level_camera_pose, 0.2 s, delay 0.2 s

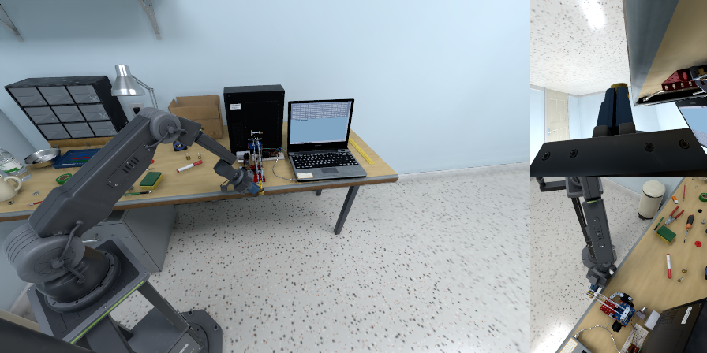R -45 609 635, 66 74 12, -14 -3 99, 1. Camera 636, 0 64 77, 100 0 0
R489652409566574512486497599001

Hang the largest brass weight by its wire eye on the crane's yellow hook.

R489653409566574510486500599000
